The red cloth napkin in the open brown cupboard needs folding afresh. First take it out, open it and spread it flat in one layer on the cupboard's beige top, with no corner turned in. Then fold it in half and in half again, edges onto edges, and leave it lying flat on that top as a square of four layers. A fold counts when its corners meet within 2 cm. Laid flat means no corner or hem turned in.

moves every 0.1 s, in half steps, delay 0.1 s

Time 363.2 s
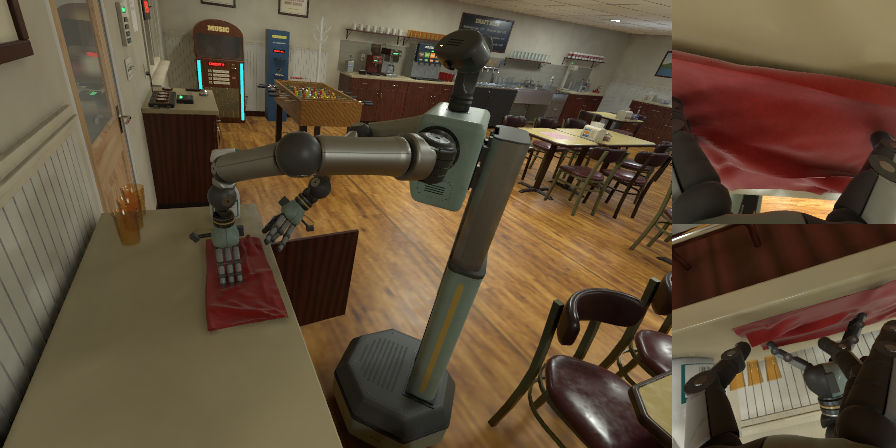C529 R457649490433567467528482406079t500451645i523603629m500548646r477595636e531583586 L429663465500600500462501592126t500602625i523396627m500396628r477396628e484556428

R503498501 Li500502501
hold
R497500497 L503502501i500502501
R481504491
R469506485 L503504501
R467506486
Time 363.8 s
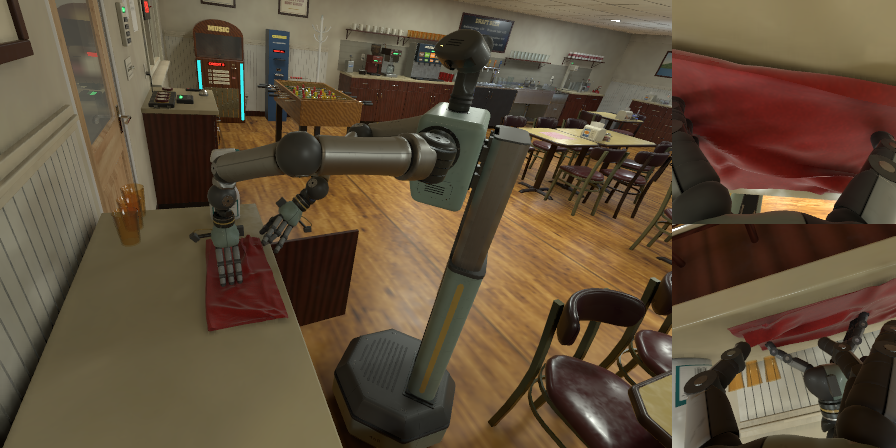C529 R454649489433567467528482406079t500451645i523603629m500548646r477595636e531584584 L429663465500600499462501592126t500603625i523398628m500398628r477398629e484556428

R470506487
R474506490
R480506494501500502500
R484506494
R488508497 Lt500500501
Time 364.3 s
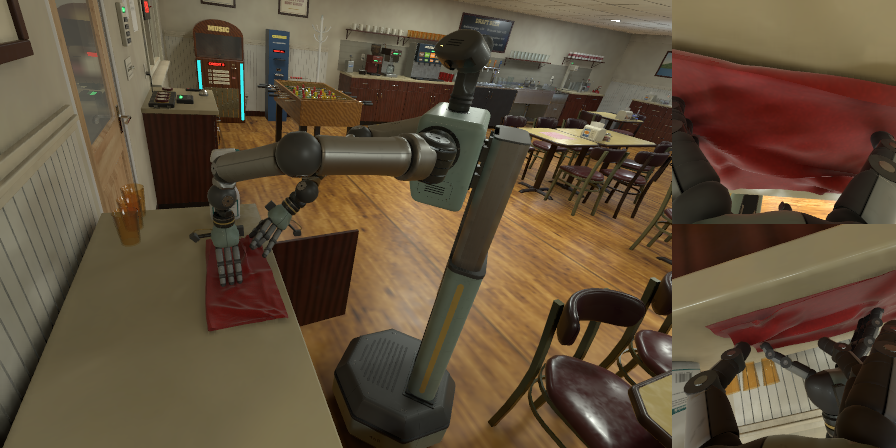C529 R447652486433567468528482406079t500451645i523603629m500548646r477595636e530584576 L429663465500600499462501592126t500603625i523398628m500398628r477398629e484556428

R489512496
R494512496
Lt500499501
hold
hold
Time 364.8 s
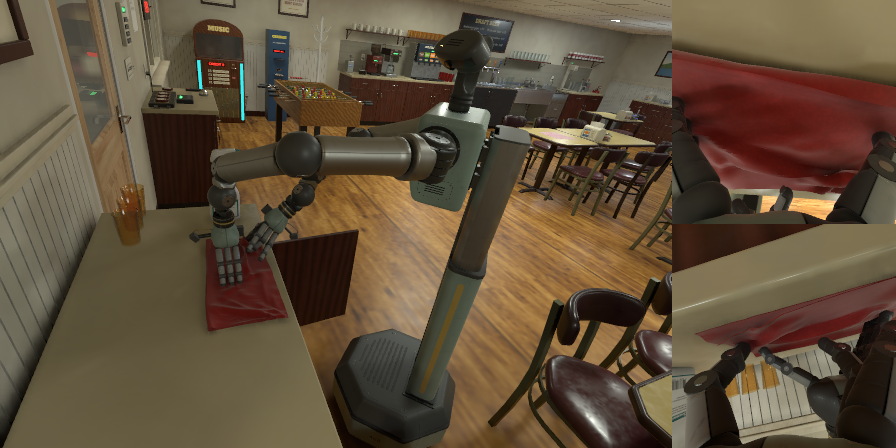C529 R444654485433567468528482406079t500451645i523603629m500548646r477595636e530586573 L429663465500600499461501592126t500604624i523398628m500398628r477398629e484556428

Lt500498501
hold
hold
R502498504
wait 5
R503500501
R503502501
hold
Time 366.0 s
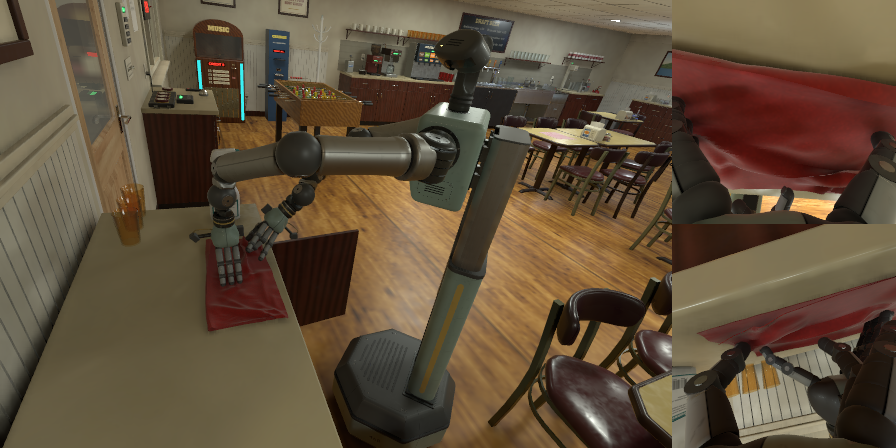C529 R444654485433567468528482406079t500451645i523603629m500548646r477595636e530586573 L429663465500600499461501592126t500603624i523398628m500398628r477398629e484556428

R502500499 Lt500498502i500501501
R502500499
R503500501
hold
hold
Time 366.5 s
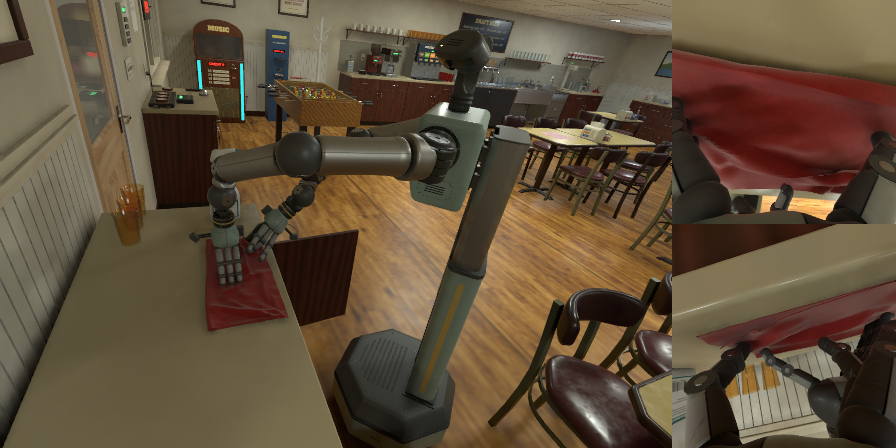C529 R444655485433567468528482406079t500451645i523603629m500548646r477595636e530586573 L429663465500600499462501592126t500603625i523397628m500398628r477398628e484556428

Li500502501
hold
R503500501
R503502501
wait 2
R503500501
R506500504
R510500507
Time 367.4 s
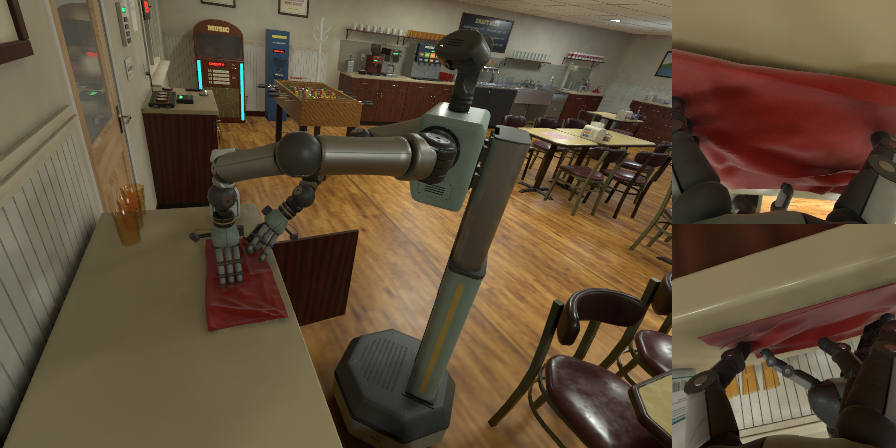C529 R444655485433567468528483406079t500451645i523603629m500548646r477595636e530586573 L429663465500600499461501592126t500603625i523398629m500398629r477398629e484556429

R512500508t500499499
R513500509 Li500501500
R512500508 Li500500499
R512500508t500498500 Li500500499
R512500508
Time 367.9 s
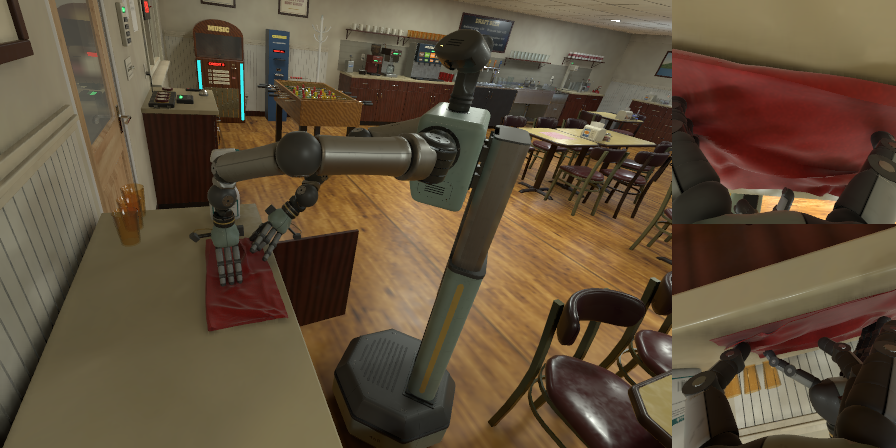C529 R447655487433567468528483406079t500451644i523603629m500548646r477595636e530586576 L429663465500600499461501592126t500603625i523399629m500398629r477398629e484556429

R512500508 Li500499499
R512500508
R511500506 Li500498499
hold
Lt500498502
